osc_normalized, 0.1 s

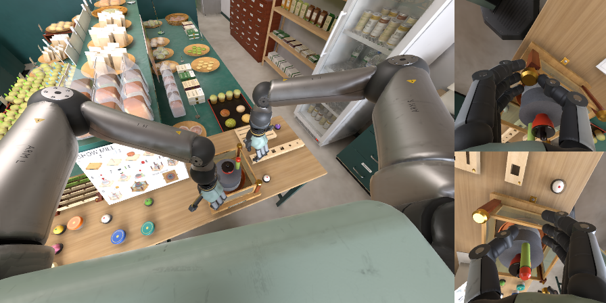R 486 -213 207, -2 -3 -100, -86 -51 3, 37, tips 0 -28 145, 23 26 146, 0 27 147, -23 26 147. L 315 9 185, -5 -2 -100, 76 65 -5, 24, tips 0 20 144, 23 -16 146, 0 -22 147, -23 -16 145. Base. Camera 125 -15 810, 54 -11 -83, -19 -98 0

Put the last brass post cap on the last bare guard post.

[0.000, 0.000, 0.000, 0.000, 0.000, 0.000, 0.42, 0.000, 0.000, 0.000, 0.000, 0.000, 0.000, 0.000, 0.000, 0.000, 0.000, 0.000, 0.000, 0.005, 0.002, -0.012, 0.000, 0.000, 0.000, 0.85, 0.000, 0.000, 0.000, 0.000, 0.000, 0.000, 0.000, 0.000, 0.000, 0.000, 0.000, 0.000, 0.000, 0.000, 0.000]
